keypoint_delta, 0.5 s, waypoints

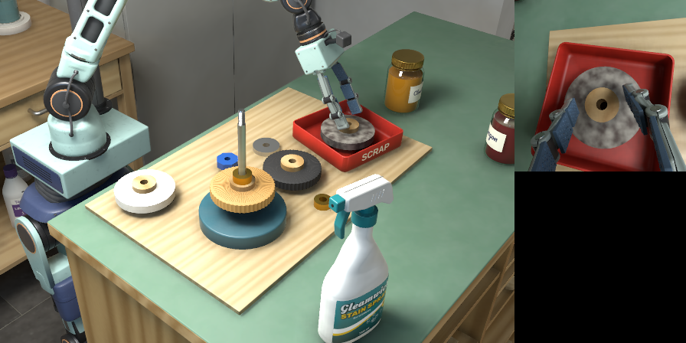R 205 754 1244, 44 86 -25, -49 0 -87, 65. Base. Camera 842, 0 59 80, 100 0 0

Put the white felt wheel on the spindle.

R384454449499500467468500490 B500500500
